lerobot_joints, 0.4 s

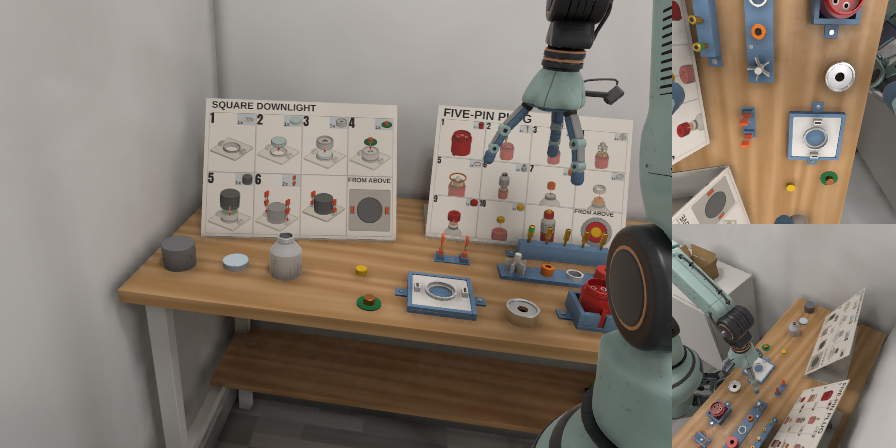R joints 60 2 111 10 63 -154, 203 -331 250, 0 0 -100, 0 100 0, 142, tips 0 -82 147, 71 41 147, -71 41 147. Torso joints 220. Base. Camera 3 517 497, 53 -73 -43, -79 -61 5
{"j1.pos": 59.6, "j2.pos": 1.9, "j3.pos": 110.7, "j4.pos": 9.7, "j5.pos": 62.7, "j6.pos": -153.7, "grip.pos": 100, "thumb_x.pos": 0.0, "thumb_y.pos": -81.8, "thumb_z.pos": 146.7, "index_x.pos": 70.7, "index_y.pos": 40.7, "index_z.pos": 146.7, "middle_x.pos": -70.7, "middle_y.pos": 40.8, "middle_z.pos": 146.7, "t1.pos": 220.1, "forward.pos": 0.0, "left.pos": 0.0, "turn_left.pos": 0.0}

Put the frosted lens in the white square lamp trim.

{"j1.pos": 58.0, "j2.pos": 1.9, "j3.pos": 110.8, "j4.pos": 9.5, "j5.pos": 62.3, "j6.pos": -152.0, "grip.pos": 89, "thumb_x.pos": 0.0, "thumb_y.pos": -69.8, "thumb_z.pos": 146.7, "index_x.pos": 60.7, "index_y.pos": 34.7, "index_z.pos": 146.7, "middle_x.pos": -60.7, "middle_y.pos": 34.7, "middle_z.pos": 146.8, "t1.pos": 220.1, "forward.pos": 0.3, "left.pos": -0.3, "turn_left.pos": 0.0}
